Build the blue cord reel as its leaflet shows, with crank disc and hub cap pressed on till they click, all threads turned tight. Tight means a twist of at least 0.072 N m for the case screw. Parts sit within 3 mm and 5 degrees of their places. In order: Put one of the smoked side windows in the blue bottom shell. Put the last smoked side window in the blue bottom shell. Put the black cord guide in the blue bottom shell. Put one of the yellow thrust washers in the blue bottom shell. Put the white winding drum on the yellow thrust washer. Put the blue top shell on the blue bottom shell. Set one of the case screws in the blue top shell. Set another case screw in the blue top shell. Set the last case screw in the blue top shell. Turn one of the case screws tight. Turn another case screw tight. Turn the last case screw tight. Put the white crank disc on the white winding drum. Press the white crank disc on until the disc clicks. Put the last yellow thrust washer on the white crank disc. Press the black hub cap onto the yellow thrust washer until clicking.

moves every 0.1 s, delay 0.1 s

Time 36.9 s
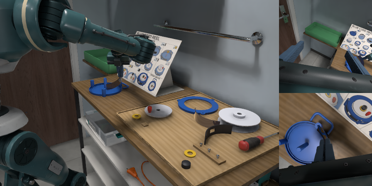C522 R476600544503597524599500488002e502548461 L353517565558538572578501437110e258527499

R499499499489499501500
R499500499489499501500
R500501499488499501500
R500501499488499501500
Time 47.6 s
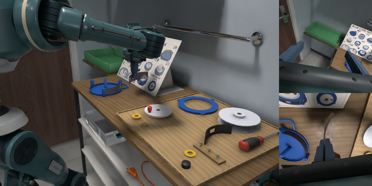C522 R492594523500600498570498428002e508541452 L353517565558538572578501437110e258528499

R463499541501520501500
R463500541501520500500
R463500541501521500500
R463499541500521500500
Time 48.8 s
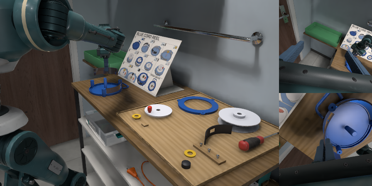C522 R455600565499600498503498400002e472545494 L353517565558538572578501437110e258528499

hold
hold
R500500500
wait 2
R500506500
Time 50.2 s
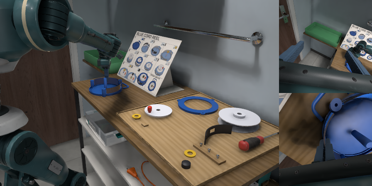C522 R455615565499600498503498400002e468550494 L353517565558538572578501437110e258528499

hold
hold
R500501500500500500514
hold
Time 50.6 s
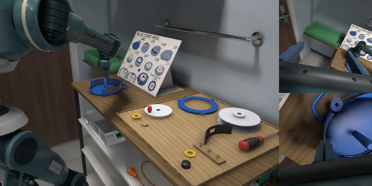C522 R455615565499600498503498400003e468550494 L353517565558538572578501437110e258528499

hold
hold
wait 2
R500491500
R500482500
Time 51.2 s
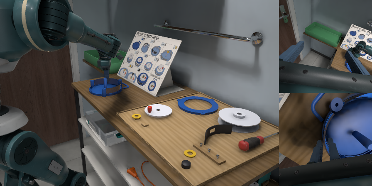C522 R455615565499600498503498400016e468550494 L353517565558538572578501437110e258528499

R501472499
R503467496500500500506
R511471487500499499500
R520479477500498498500
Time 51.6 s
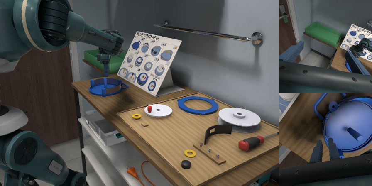C522 R455605564499600499503499400019e472547493 L353517565558538572578501437110e258528499

R528488467500497497500
R532494461500496496500
R534499457499495496500
R536500456500495496500
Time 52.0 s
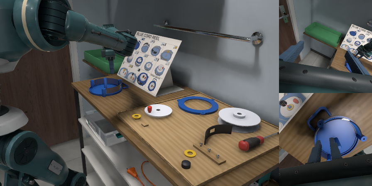C522 R467598549504600499508499400022e491547478 L353517565558538572578501437110e258528499

R536500456500495496500
R536500457500495496500
R535500457500495496500
R535500457500496496500
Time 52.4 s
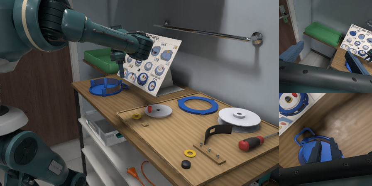C522 R481598533510600501515499401022e501546464 L353517565558538572578501437110e258528499

R536499457500496496500
R536500457500495496500
R536500457501495496500
R535500457501495496500
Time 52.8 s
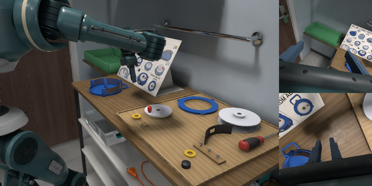C522 R496597515516599502522499402022e510541444 L353517565558538572578501437110e258528499

R535499458501495496500
R535499457501496496500
R535499457501496496500
R535499457501495496500
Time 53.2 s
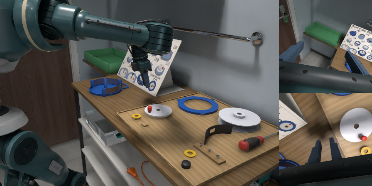C522 R511597497522597506528499404022e513531422 L353517565558538572578501437110e258528499

R535499457501495496500
R536499456501495496500
R535499457501495496500
R535499457501495496500e485471470
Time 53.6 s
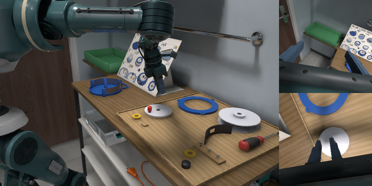C522 R525596479527596509535499406022e510516405 L353517565558538572578501437110e258528499

R535499457502496497500e484475473
R535499457502496496500
R535499457502495496500
R535500456501495496500
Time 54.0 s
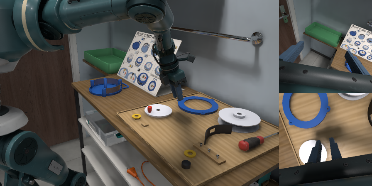C522 R542595459532594514542500409022e503503392 L353517565558538572578501437110e258528499

R535500456501495496500
R533501458502496496500
R532505460501497497500e494500492
R528511465501497498500
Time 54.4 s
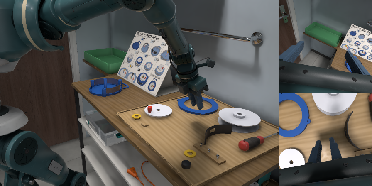C522 R555595443535592519547500412022e499498389 L353517565558538572578501437110e258528499

R521514475
R513512484
R505508493
hold
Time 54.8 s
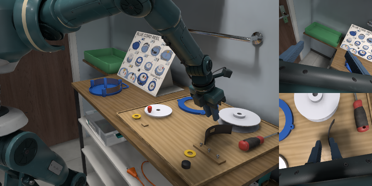C522 R564600432536591521550501413022e499502387 L353517565558538572578501437110e259528499

R500500500
hold
hold
R500507500
R500514500499499500491
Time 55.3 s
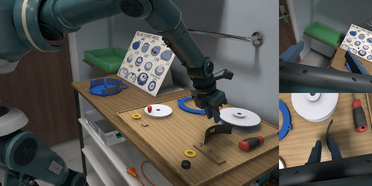C522 R564601431536591521550501413022e500503388 L353517565558538572578501437110e259528499

R500517501
R500517500
R500516500
R500514500
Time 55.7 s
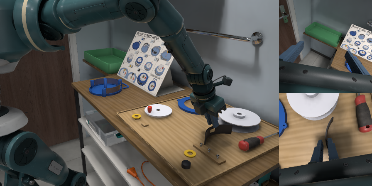C522 R565607431536591521550500414013e502505390 L353517565558538572578501437110e259528499

R500508500
hold
hold
R500500500500500499487
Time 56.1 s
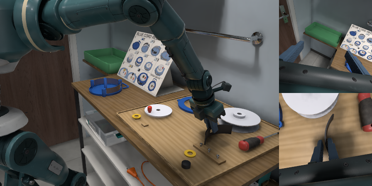C522 R565611431536591520550500414013e503507392 L353517565558538572578501437110e259528499

hold
hold
hold
R500499500
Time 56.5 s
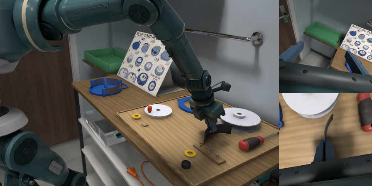C522 R565611431537591520550499414003e504507392 L353517565558538572578501437110e259528499

R500495500
R500489500
R501482500
R501479500
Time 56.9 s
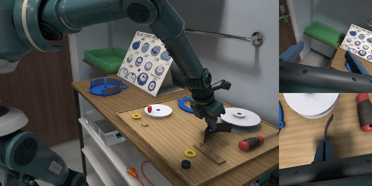C522 R565609431537591520550499414003e503505391 L353517565558538572578501437110e259528499

R500481500e492495489
R500485500e493496491
R500491499
hold
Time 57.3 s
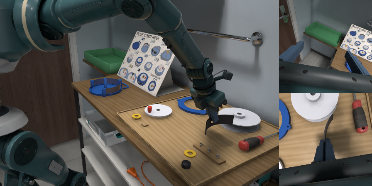C522 R565601431537591521550499414003e500503387 L353517565558538572578501437110e258528499

hold
hold
R496495504500497500500
R490488509500494500500
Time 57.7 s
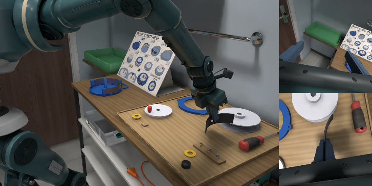C522 R564600432536591521552499414003e499502387 L353517565558538572578501437110e259528499

R481483517501490500500
R471483525501487501500
R464487531500485501500
R460491535500485500500
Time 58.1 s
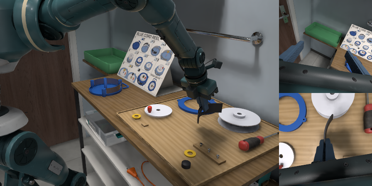C522 R555594439532591527564500423003e496499384 L353517565558538572578501437110e259528499

R458496537501486500500e499496500
R458498536501486501500
R458499536500485501500
R457500536500485500500
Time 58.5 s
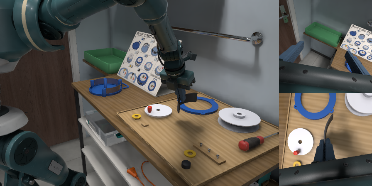C522 R537592454526591533579500438003e496496385 L353517565558538572578501437110e258528499

R456500537501485500500
R457500536500485501500
R458499536500485501500
R458499535500485500500
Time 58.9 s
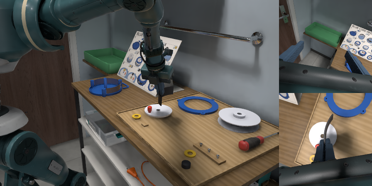C522 R519592470518591537590500457003e499499388 L353517565558538572578501437110e258528499

R457499535501485500500
R457500535501485500500
R457500536500485501500
R458499536500485500500
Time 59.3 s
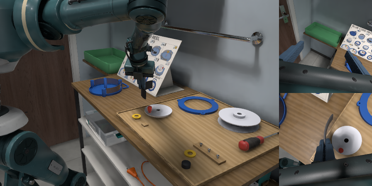C522 R501592484509591540598500478003e505507395 L353517565558538572578501437110e258528499

R457499536501484500500
R457499535501485500500
R457499535500485500500
R457499535500485500500
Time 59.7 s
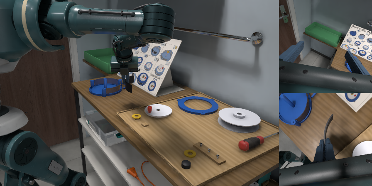C522 R481592501498591541600500503003e513524413 L353517565558538572578501437110e258528499

R457500535500485500500
R458500534500485500500e499530549
R457499534500485500500e496525551
R457499534500485500500
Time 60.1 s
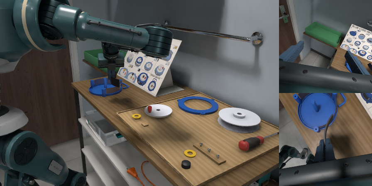C522 R465592513490591540597501523003e513535428 L353517565558538572578501437110e258528499

R457500533500485500500
R458500533500485500500
R461500531501486500500
R464503528501487500500
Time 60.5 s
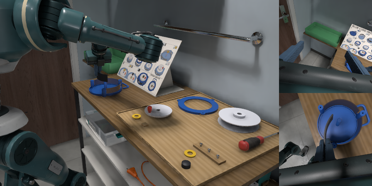C522 R445592529480591536589501546003e505546455 L353517565558538572578501437110e258528499

R474512520500491500500
R485519511500495500500
R494522504
R499519501
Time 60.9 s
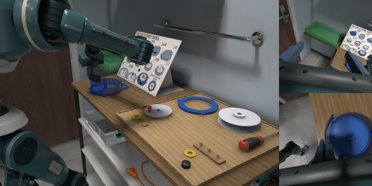C522 R438598535477591534584501554003e501550462 L353517565558538572578501437110e258528499

R500512500
R500504500
hold
hold
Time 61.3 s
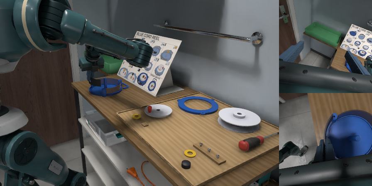C522 R438602535477591534584501554003e500552462 L353517565558538572578501437110e258528499

hold
R501506499500500499500
R502512498
R501519499501500499500
R501521500
R500518500
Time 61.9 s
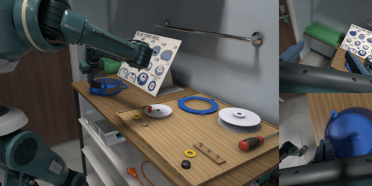C522 R438607535478591534584500554003e499554461 L353517565558538572578501437110e258528499

R500512500
R500509500
R500508499
hold
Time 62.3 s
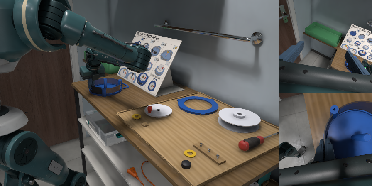C522 R438613535478591535584500554003e498557460 L353517565558538572578501437110e258528499

R500501500
hold
hold
R500501500500500500513
hold
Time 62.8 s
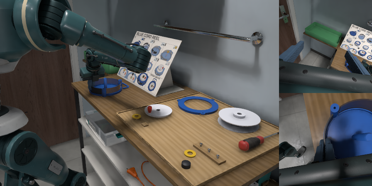C522 R438614534478591535584500554007e498557460 L353517565558538572578501437110e258528499

hold
hold
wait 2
R500491500
R500482500
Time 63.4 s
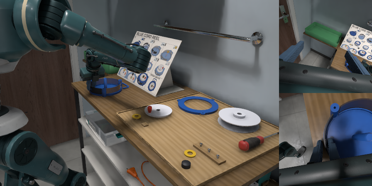C522 R438614534478591535584500554016e498557460 L353517565558538572578501437110e258528499

R501473500
R503470498499501500538
R507474493499505500500
R511483488499510500500e509489491
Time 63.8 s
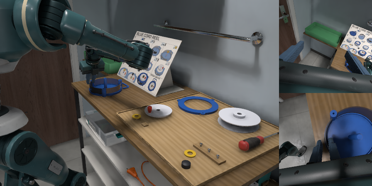C522 R439604534479591535585500553022e500553460 L353517565558538572578501437110e258528499

R516489483499515500500
R519494479499517500500
R521498476499518500500
R523499475499518500500
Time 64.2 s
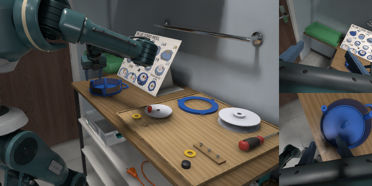C522 R445599527486592537593500536054e504549454 L353517565558538572578501437110e258528499

R523500474498518500500
R522501475498518500500
R522501476498518500500
R523501476498518500500
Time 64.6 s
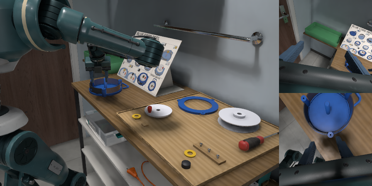C522 R454598517496593538599500510054e508547443 L353517565558538572578501437110e258528499

R523501476499518501500
R523501475499519501500
R523501476498519500500
R524501477498518500500
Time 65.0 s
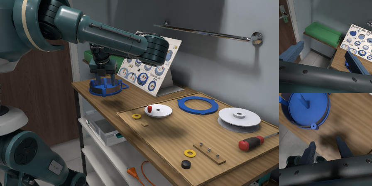C522 R464598506506593536599500483054e511542432 L353517565558538572578501437110e258528499

R524501476498518501500
R524500476499518501500
R524500475499519501500
R524501475499519501500
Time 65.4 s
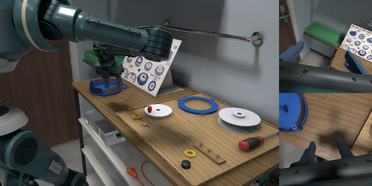C522 R474598496515594531590500457054e512536422 L353517565558538572578501437110e258528499

R523501474498519501500
R523501474498518501500
R522501473499518501500
R520502470499518501500
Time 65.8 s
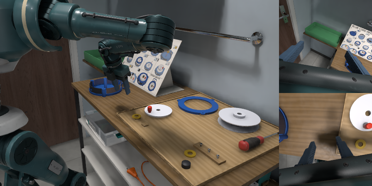C522 R485598484522595524573500431054e512524411 L353517565558538572578501437110e258528499

R519502468499518501500
R519504468499517501500
R517508470499513501500e492480482
R515512474499509501500
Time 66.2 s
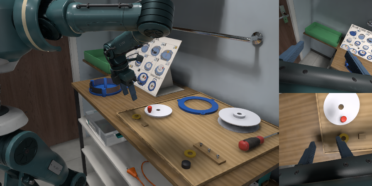C522 R492599472526595517555500417054e510515404 L353517565558538572578501437110e258528499

R513513480
R510512485
R506507492
hold
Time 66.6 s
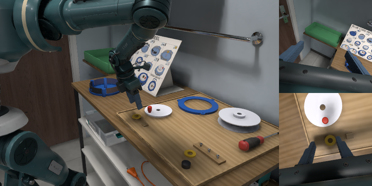C522 R498605463527595514548500412054e508509400 L353517565558538572578501437110e258528499

hold
hold
hold
R500506499
R500512498500500500492
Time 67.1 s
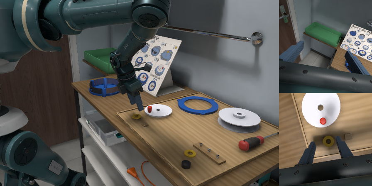C522 R499605463527595515548500412054e508509400 L353517565558538572578501437110e258528499

R501517497
R502518497
R500517498
R500513499
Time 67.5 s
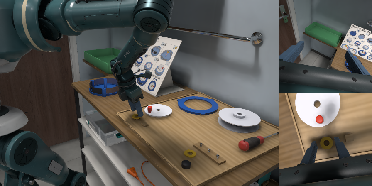C522 R499612462527595514548500412046e509512402 L353517565558538572578501437110e258528499

hold
R500502500
hold
R500500500500500500460
R500500500500500500460
